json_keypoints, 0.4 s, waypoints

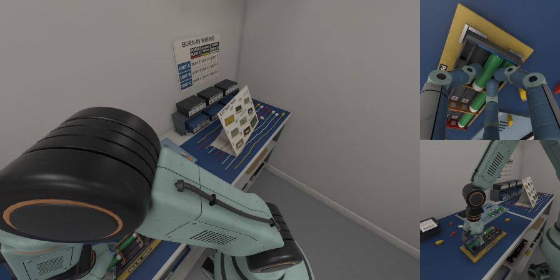R 317 342 41, 13 0 -99, 99 0 13, 15, tips 0 -21 147, 10 9 144, -9 9 144. Base. Camera 26 149 680, 47 -53 -70, -75 -66 0
{"arm": {"points": [301.7, 342.0, 160.3, 299.2, 341.6, 39.0, 334.2, 341.5, 43.4], "thumb": [0.0, -20.9, 147.1], "index": [10.1, 8.9, 144.3], "middle": [-8.6, 9.2, 144.3]}, "base": [0.0, 0.0, 0.000]}

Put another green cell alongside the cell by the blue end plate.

{"arm": {"points": [300.3, 341.3, 161.4, 292.0, 340.9, 39.4, 338.6, 340.8, 45.3], "thumb": [0.0, -20.9, 146.2], "index": [18.4, 10.8, 146.4], "middle": [-19.7, 11.0, 146.3]}, "base": [0.0, 0.1, 0.000]}
